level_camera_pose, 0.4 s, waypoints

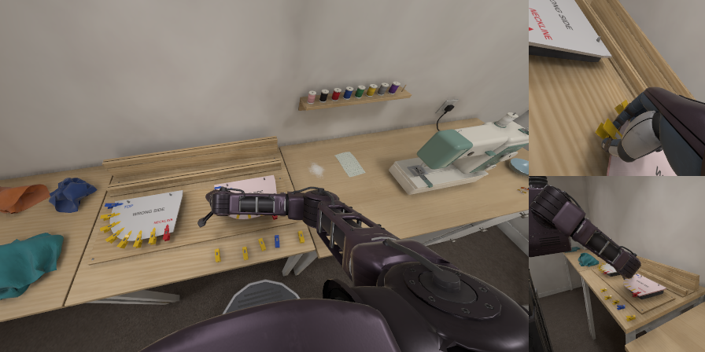R -185 620 308, -1 100 1, -60 -1 80, 6, tips 13 26 104, 13 52 106, 6 37 56, -8 35 49, -18 35 45. Base. Head -12 53. Camera 672, 0 80 60, 100 0 0
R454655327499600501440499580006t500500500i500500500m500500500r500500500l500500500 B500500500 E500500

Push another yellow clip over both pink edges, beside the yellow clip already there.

R454655327499600501440499580005t501500500i500500501l501500500 E501500
